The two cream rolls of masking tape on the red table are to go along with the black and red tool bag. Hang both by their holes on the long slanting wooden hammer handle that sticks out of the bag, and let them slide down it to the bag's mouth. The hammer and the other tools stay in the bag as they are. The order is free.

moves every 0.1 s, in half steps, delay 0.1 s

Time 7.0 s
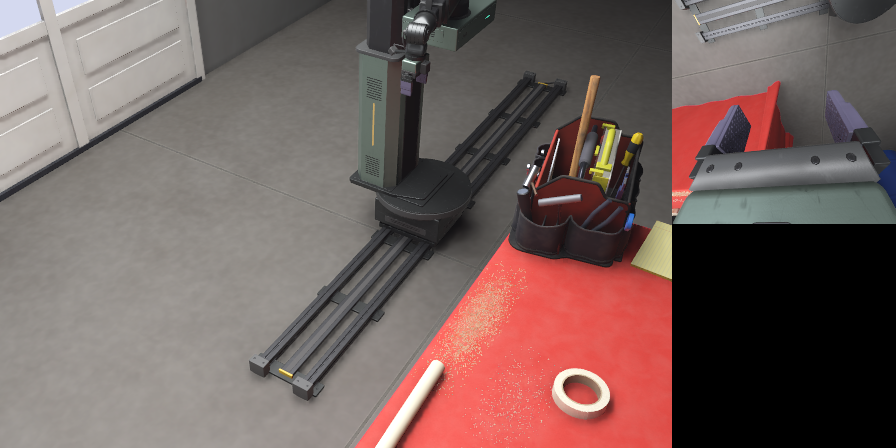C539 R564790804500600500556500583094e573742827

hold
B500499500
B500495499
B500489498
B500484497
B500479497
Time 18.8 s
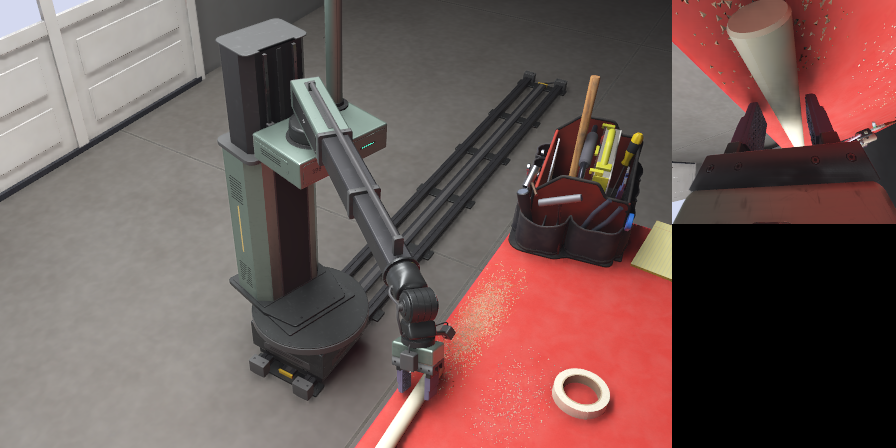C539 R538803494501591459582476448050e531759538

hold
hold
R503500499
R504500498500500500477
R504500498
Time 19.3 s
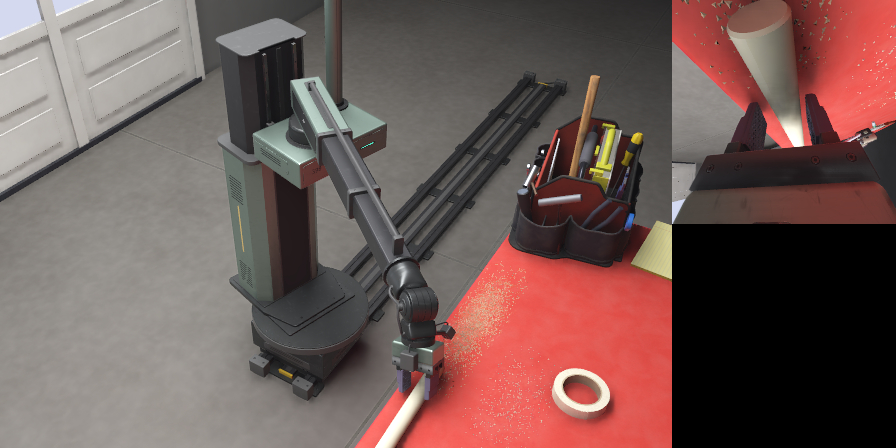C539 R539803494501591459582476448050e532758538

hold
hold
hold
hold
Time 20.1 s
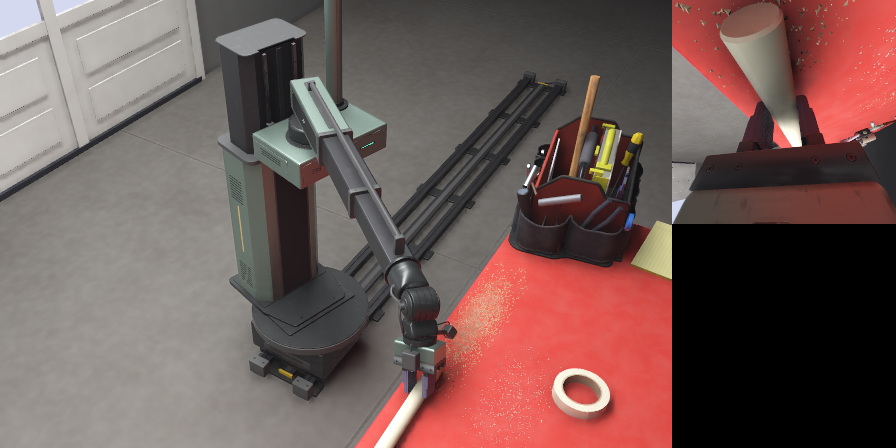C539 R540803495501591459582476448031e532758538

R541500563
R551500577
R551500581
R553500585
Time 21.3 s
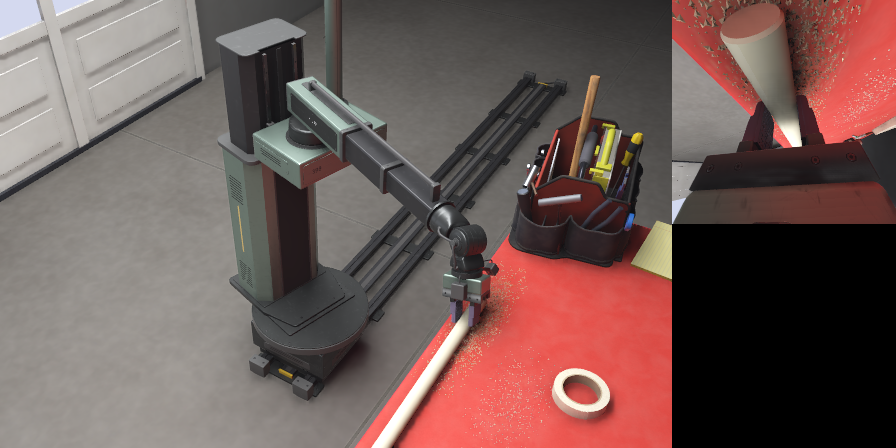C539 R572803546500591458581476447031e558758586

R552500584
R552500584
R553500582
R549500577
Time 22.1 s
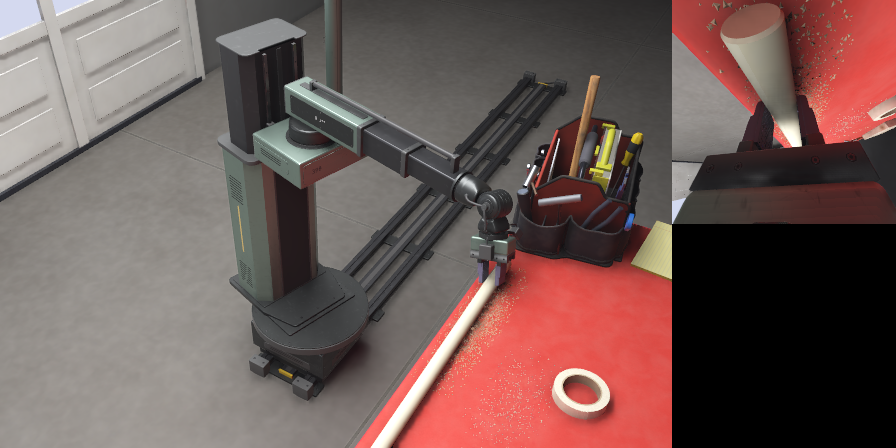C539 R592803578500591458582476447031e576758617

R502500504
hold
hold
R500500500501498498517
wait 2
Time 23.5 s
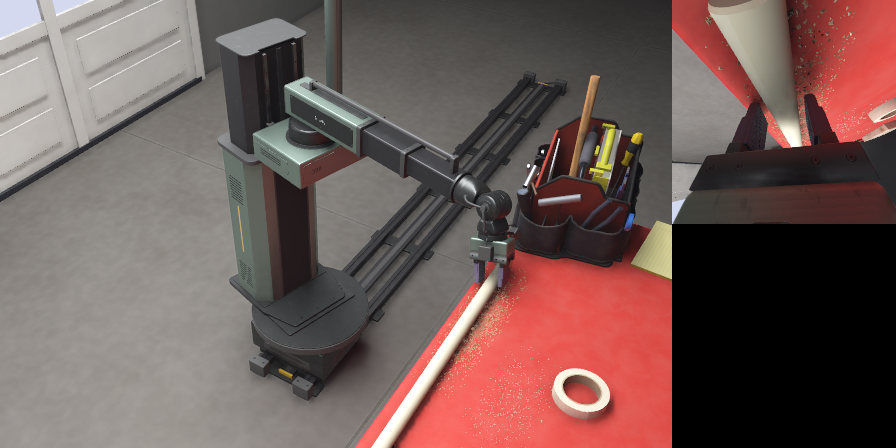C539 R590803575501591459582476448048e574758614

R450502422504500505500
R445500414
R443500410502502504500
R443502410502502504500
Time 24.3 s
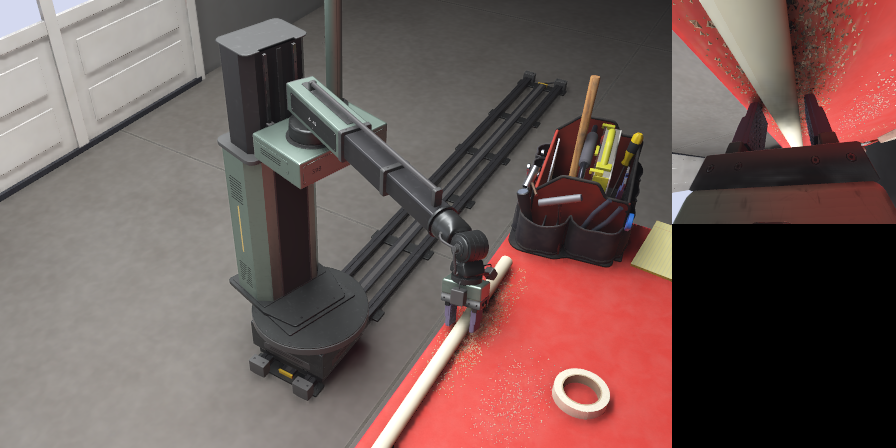C539 R566804536495593465583484447048e555758573

R443502413501500506500
R444500411501500506500
R443500410502502504500
R446500420502502504500
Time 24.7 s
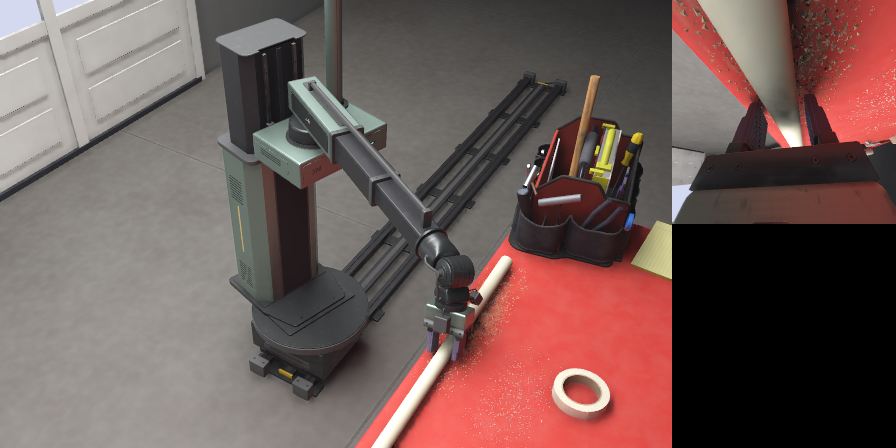C539 R555804519492594466584488446048e549758559

R454500429502500504500
R466500446
R477500465
R487500483
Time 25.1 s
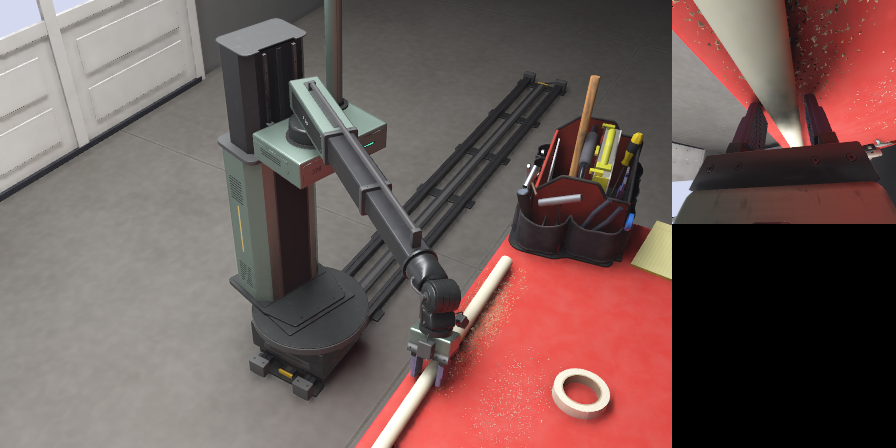C539 R544804502490594468583491446048e540758541

R496500495501500503500
hold
R502500501500500500500
R500500500498500499460
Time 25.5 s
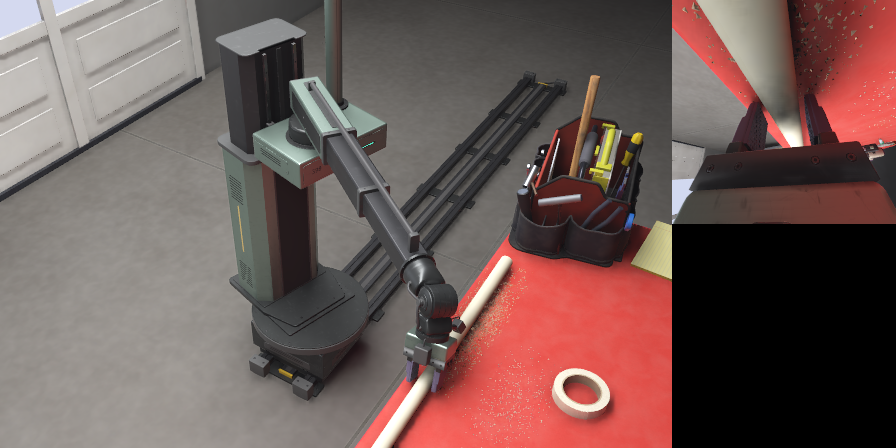C539 R543804501489594468584492446048e540758540

R500500500500500500460
R500500500500500500460
hold
hold
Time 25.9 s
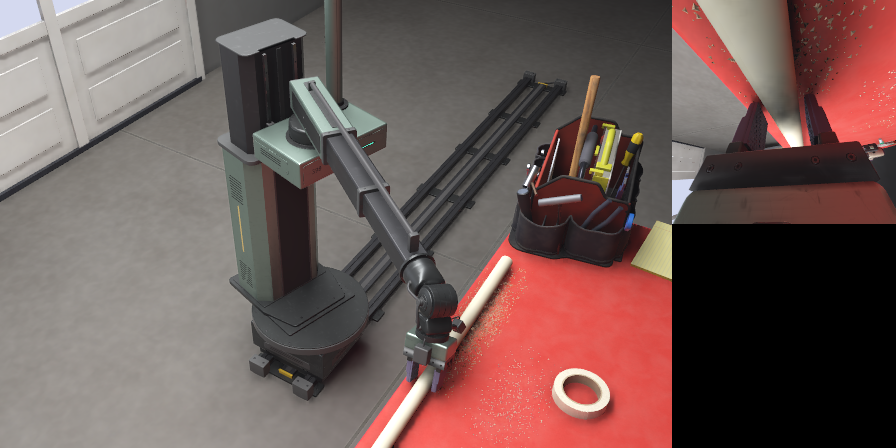C539 R543804501489594468584491446044e540758540

R500500500500500500463
hold
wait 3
R500496500
R500484500e501484498
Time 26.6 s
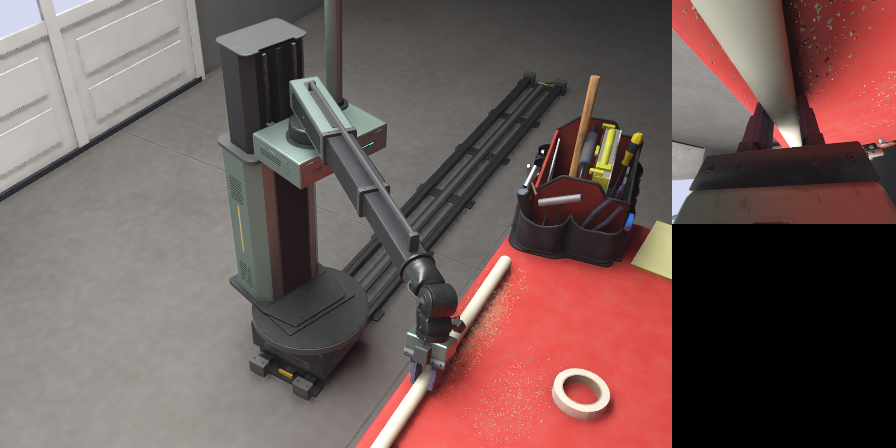C539 R543804501489594468584491446031e540758540

R500468500e501468498
R500452500e502460504
R500440500e504456509
R499438502e504456509
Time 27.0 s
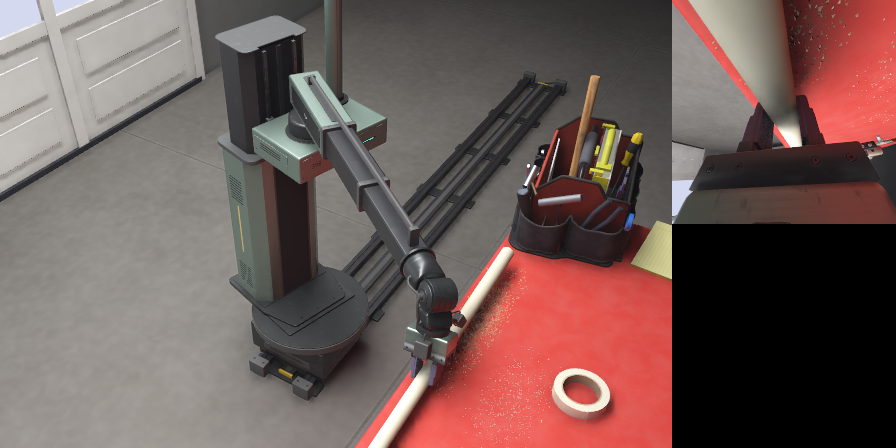C539 R543797501489594469583491446031e540750540

R499440502e503456507
R500442500500500500500e502458504
R500444500e503456502
R502452501e501458498
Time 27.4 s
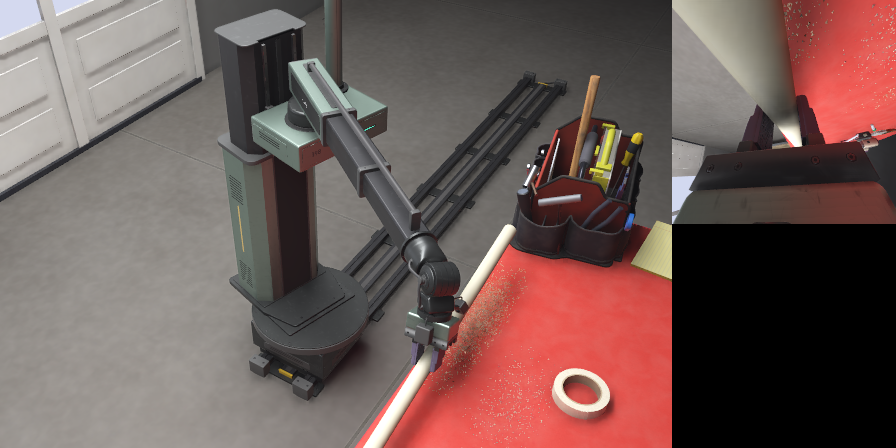C539 R543788501489594467583491446031e540742541

R500466500499500502500e501468498
hold
hold
hold
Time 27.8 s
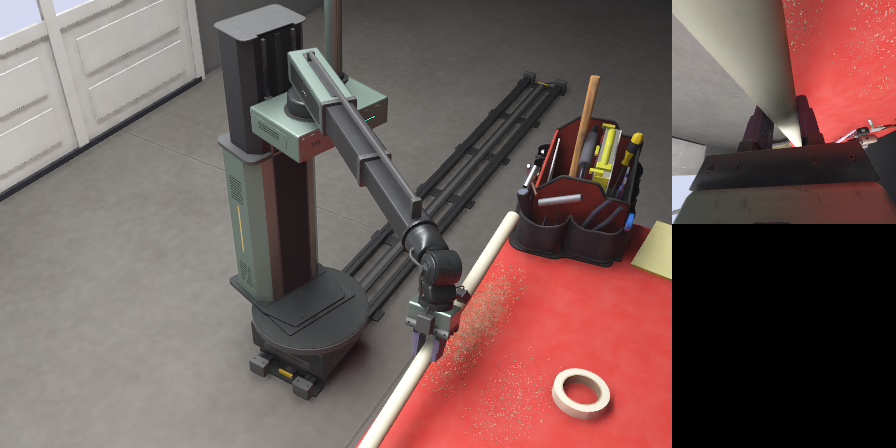C539 R543781501489594468583491445031e540735540

hold
hold
R500496500
R500490500
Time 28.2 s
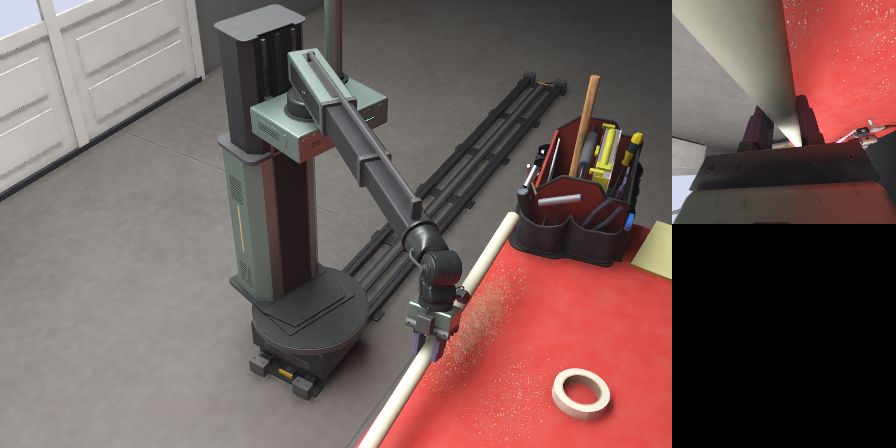C539 R543782501489594468583491445031e540736540

R499480502e502482501
R499468502e501472503
R500460500e502464501
R500452500e502460501
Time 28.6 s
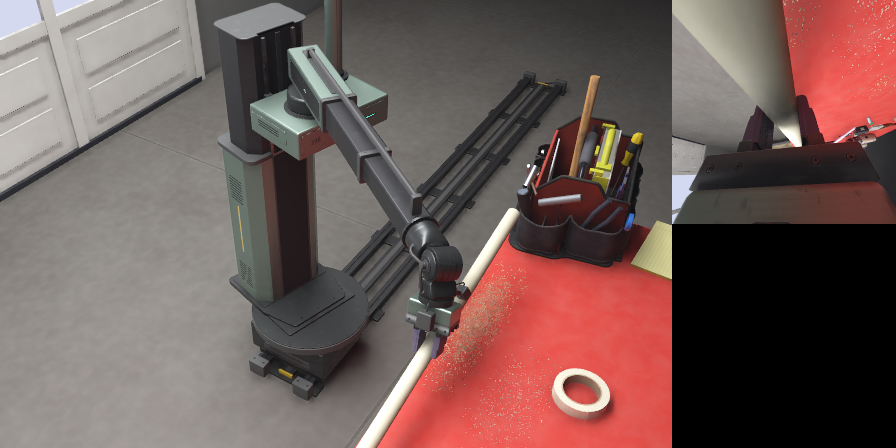C539 R543777501489594468583491446031e540730540

R500446500e501456506
R499440502e503456507
R501442503e501456506
R502442501e501456503
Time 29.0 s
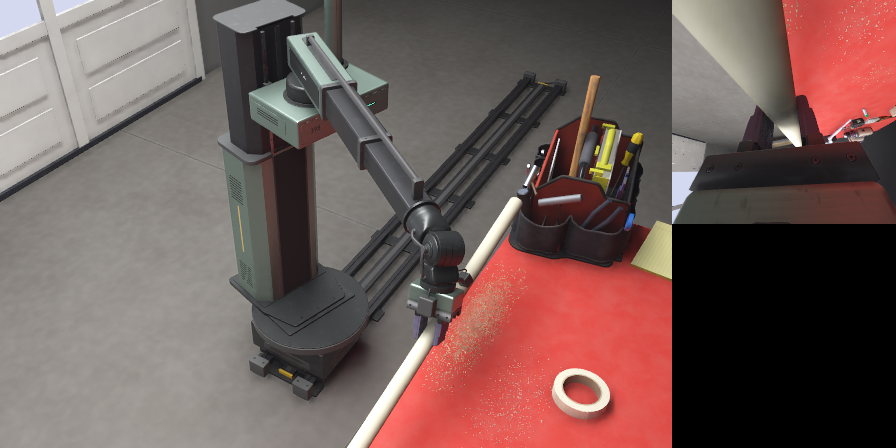C539 R543767501489594467583491446031e540720541

R500442500e500456500
R498444499e500458500
R500444500e500458500
R500440500e501456503
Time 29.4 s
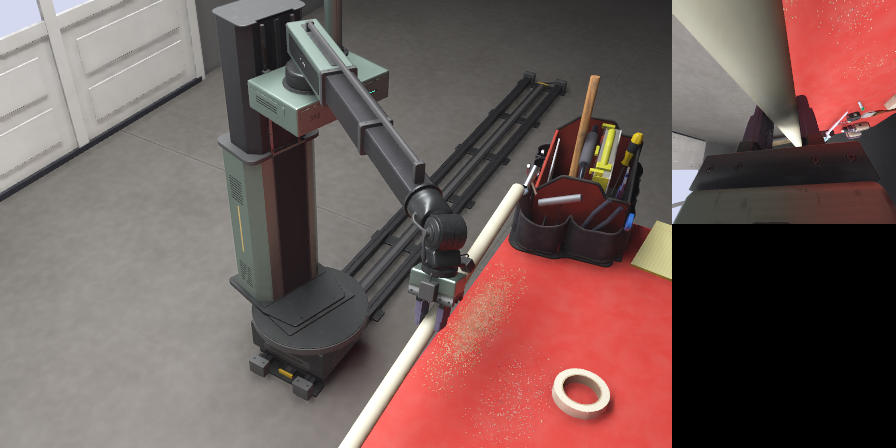C539 R543757501489594467583491446031e540710541

R499440502e502456504
R501442503e501456503
R500444500e500458500
R500444500e500456500
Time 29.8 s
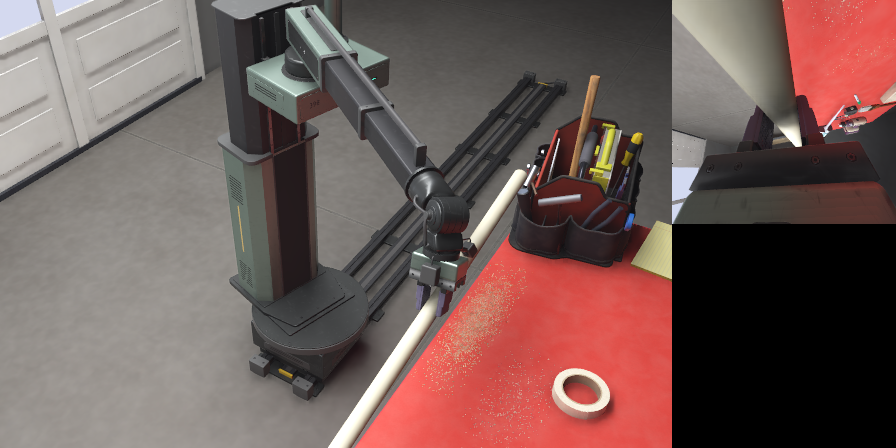C539 R543747501489594467584491446031e540700541

R499442502e501456503
R499440502e501456503
R500442500e502458501
R500442500e502456501
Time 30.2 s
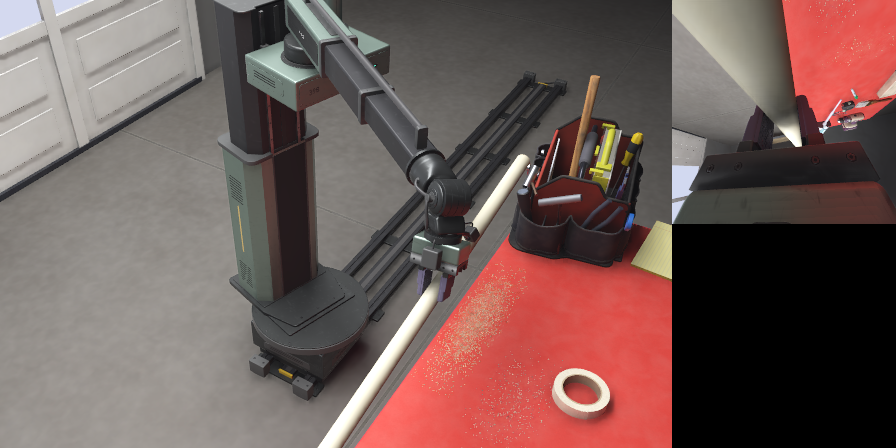C539 R543737501489594467583491446031e540690541

R500442500e502456501
R500444500e502456501
R500446500e500456500
R499454502e499458497
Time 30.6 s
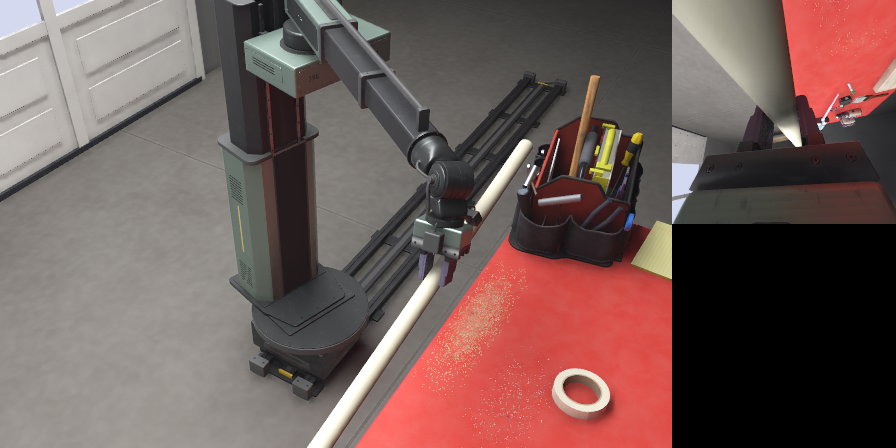C539 R543727501489594467583491446031e540680541

R499466502e501468498
R500480500e501484498
hold
hold
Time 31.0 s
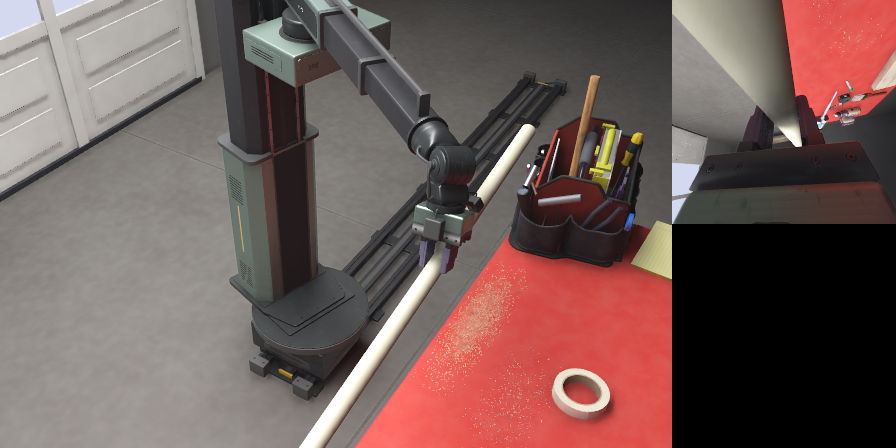C539 R543721501489594468583491445031e540675540

R499498502
hold
hold
R500498500499496502500
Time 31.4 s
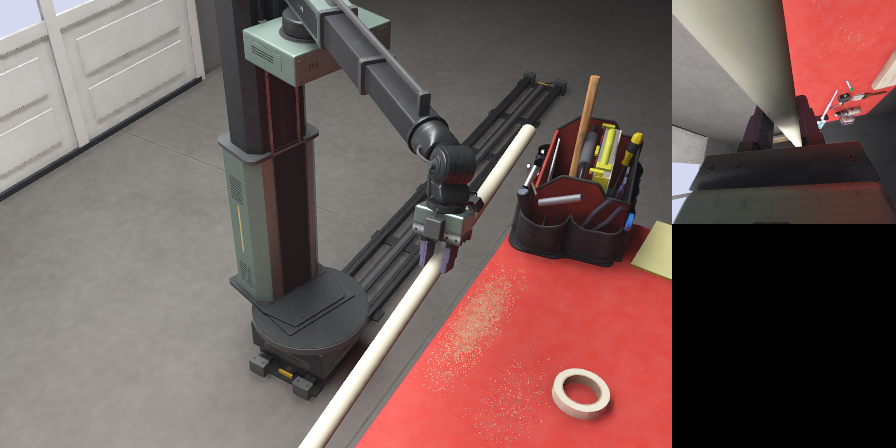C539 R543721501489594468583491445031e540675540

R496498500499494502500
R492496497496492502500
R490496496496490502500
R488496497498484503500
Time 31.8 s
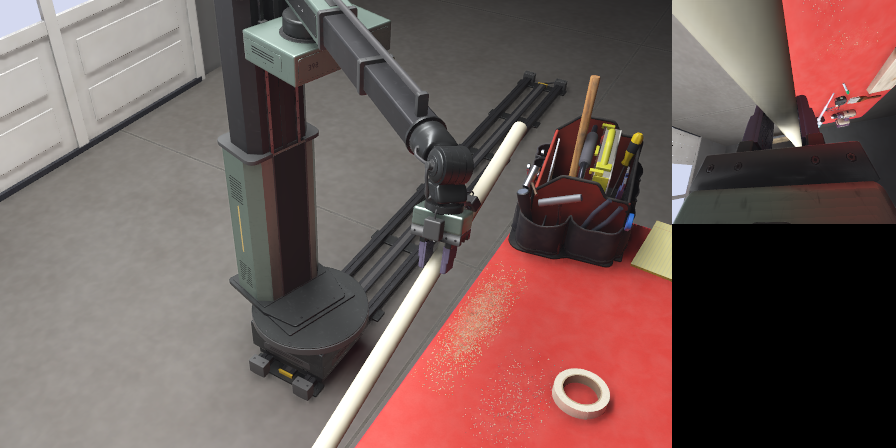C539 R542721501491594468586491450031e539675540

R483498497498480503500
R482498496498476503500
R482498496498474503500
R482498496498474503500
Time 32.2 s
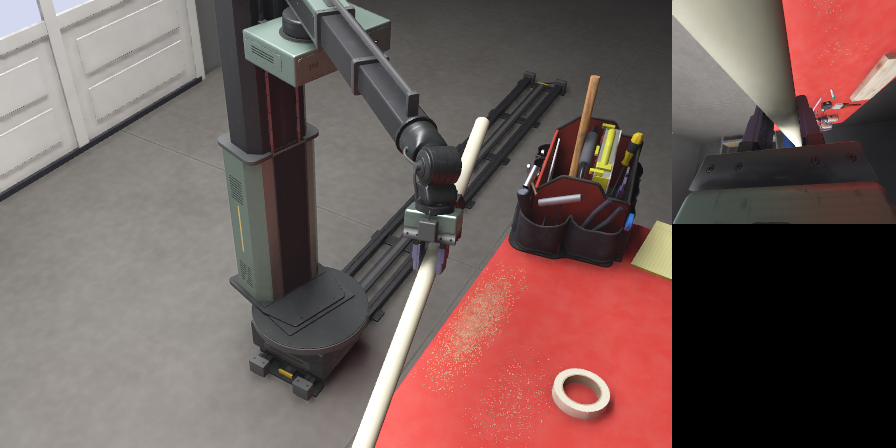C539 R539721500496594467594492466031e534675540

R480498497499476502500
R479498499501476503500
R479498499498474503500
R481498500498474503500
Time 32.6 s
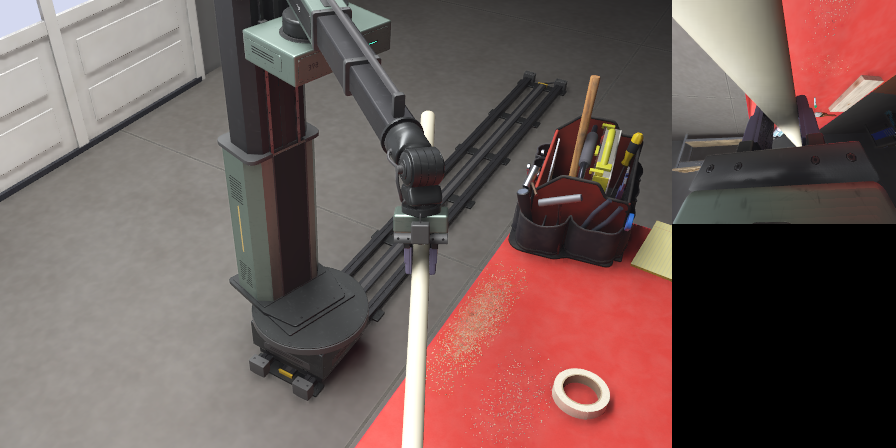C539 R535721499504595468600494493031e526675539

R479498503498474503500
R479498503499474502500
R479498503499474502500
R478498505498474503500
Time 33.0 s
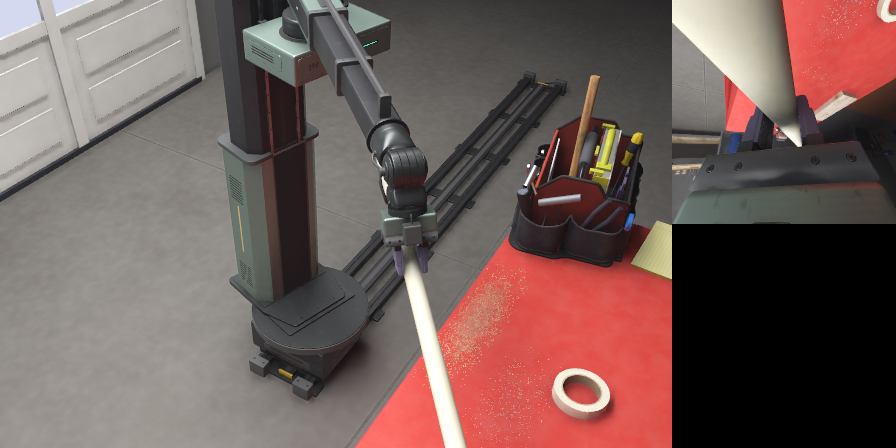C539 R530722499510595470598495517031e519675538

R475498506498474503500
R477498507499474502500
R476498509499474502500
R473498509499474502500
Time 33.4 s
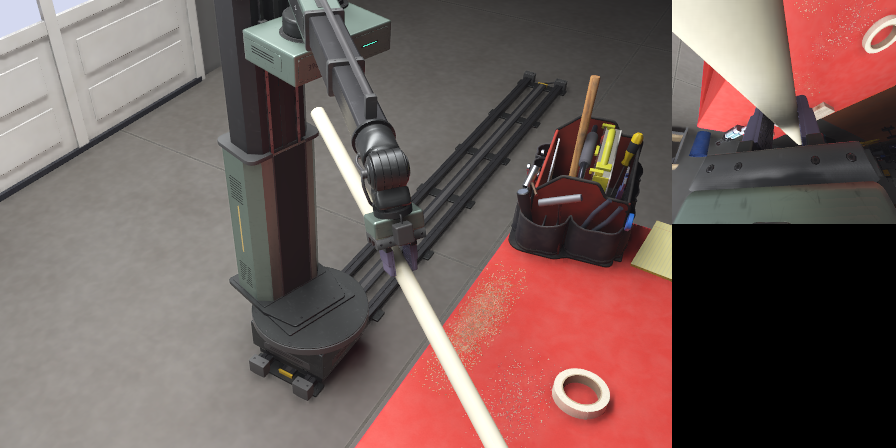C539 R526722500515595473593496537031e514675538

R473500509501474503500
R472500511500474504500
R469502512500474504500
R467500512500474504500
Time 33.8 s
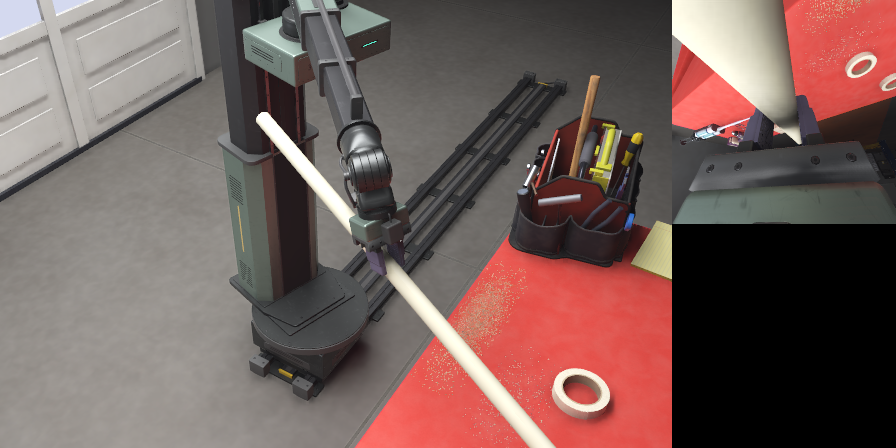C539 R519722503519596480579497561031e506675537

R467500512501474506500
R467502512501474506500
R462502512501474506500
R459502512501476506500
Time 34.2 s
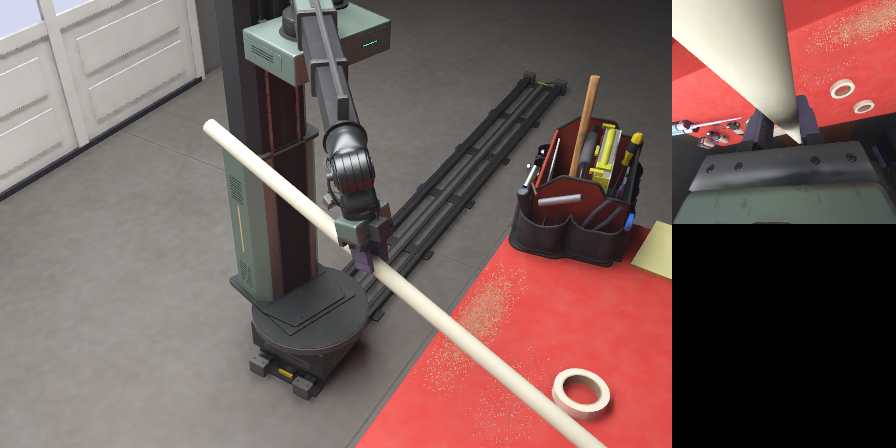C539 R513723505519597487565498576031e501675537

R458500511500476507500
R456500510499474509500
R454502509502474508500
R453502508501476510500
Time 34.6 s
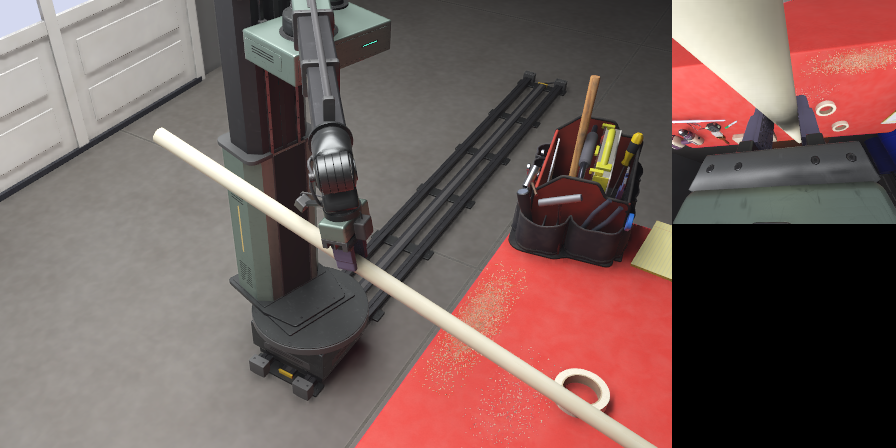C539 R502723508514599494543499590031e493675536

R454502506499476509500
R455500508499478509500
R457500504499480509500
R464500501499484509500
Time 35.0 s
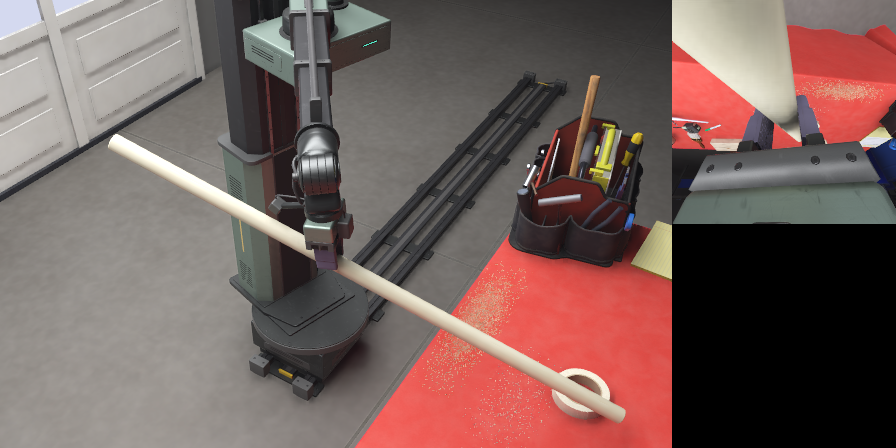C539 R493724509508600498525500597031e488675535

R474500500499488506500
R480500502499494506500
R487500502500496504500
hold
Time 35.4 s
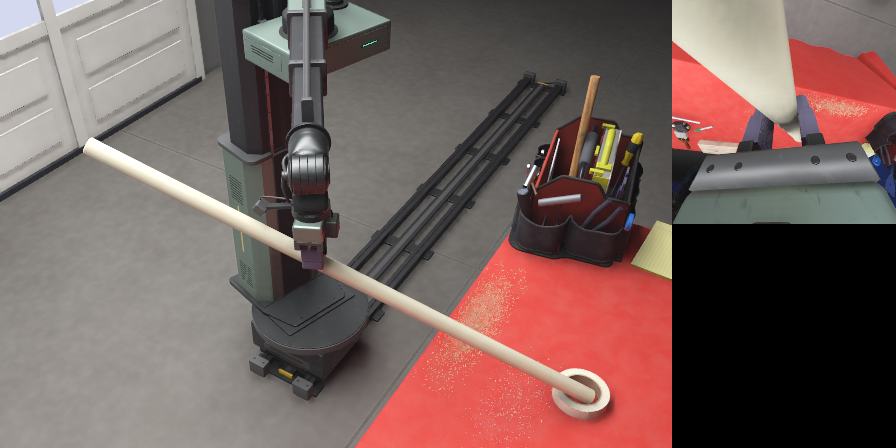C539 R486724510502600499514501599031e485675535

hold
R500500500501498498500
hold
R500500500
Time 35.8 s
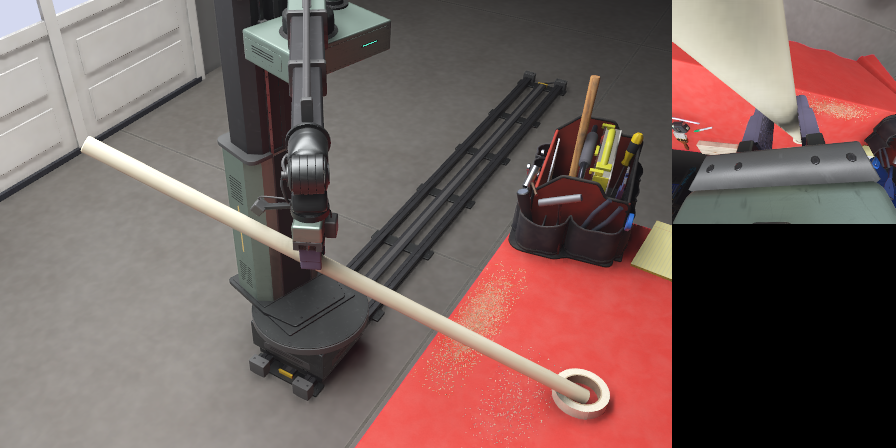C539 R486724510501600500512500599031e485675535

R500500500499500497500
hold
R502500501
R504500500
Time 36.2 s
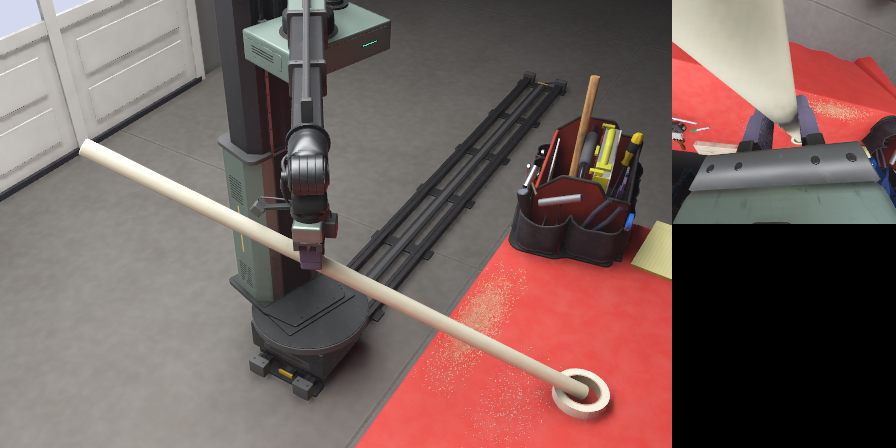C539 R486724510501600500512500599031e485675535

R510500499
R515500498500498500500
R517500499
R513500501501500498500
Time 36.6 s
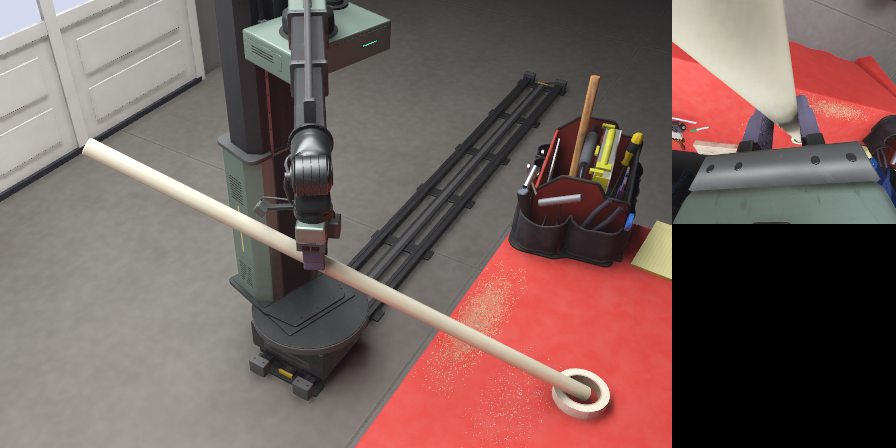C539 R488724509500600500512500599031e488675534

R504500500
R497500498
R488500500498496499500
R479500499
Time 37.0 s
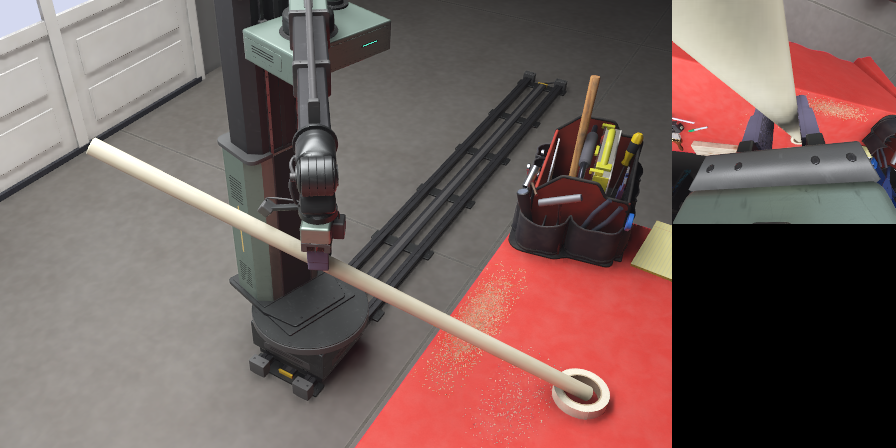C539 R489724509500600500512500599031e488675534

R469498500500496500500
R463500498500494500500
R461500499501494503500
R461500499500494504500
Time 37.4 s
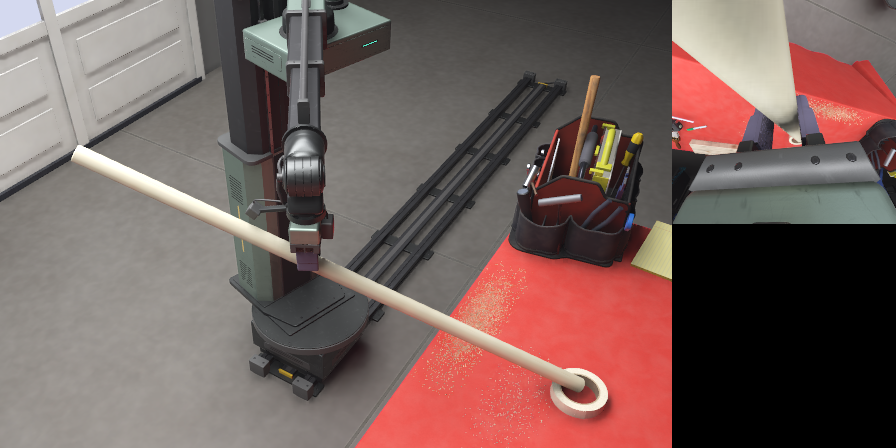C539 R482724509502600500507500600031e480675534

R461500499500494504500
R458500500502494504500
R457500501502492504500
R458500502501492506500
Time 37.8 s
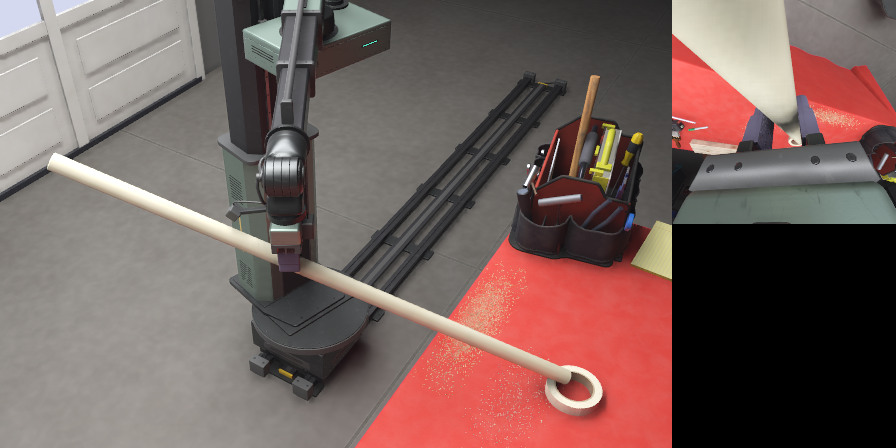C539 R474724508502600499504501600031e474675534

R458500502501494506500
R460500501501496506500
R460500501499498502500
R458500502
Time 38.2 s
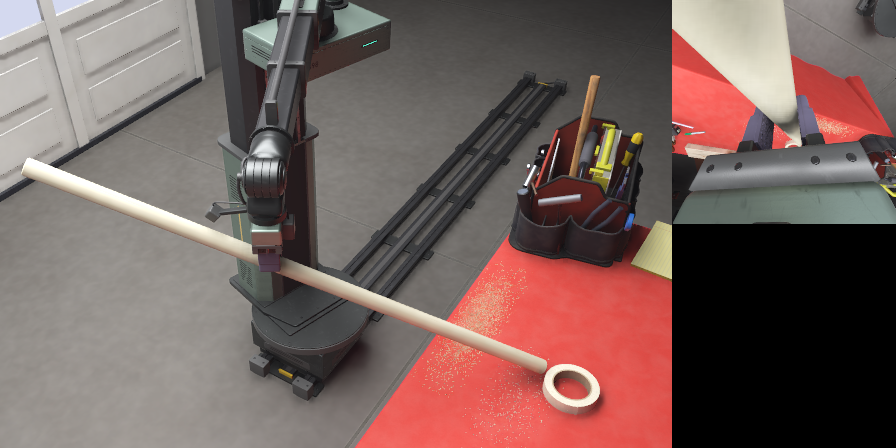C539 R465724508498600501499499600031e468675533

R458500502499498497500
R463500503
R473500502499500497500
R482498503
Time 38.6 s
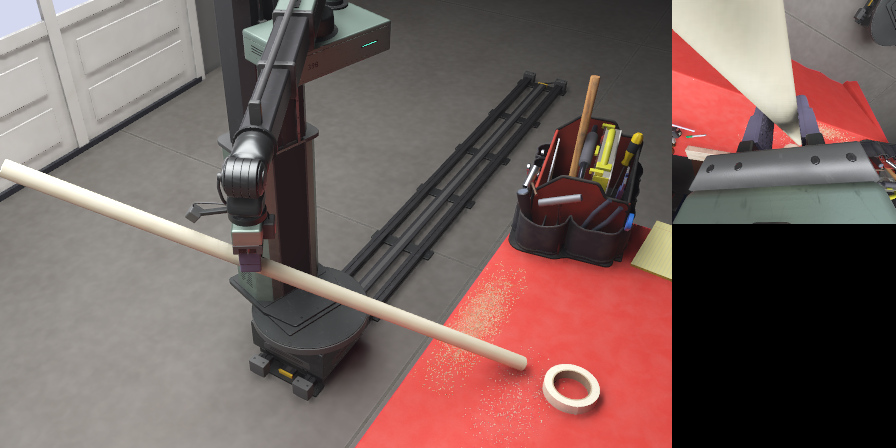C539 R456724509498600500497499600031e460675534

R490498501
R497498501499500497500
R502500501
hold
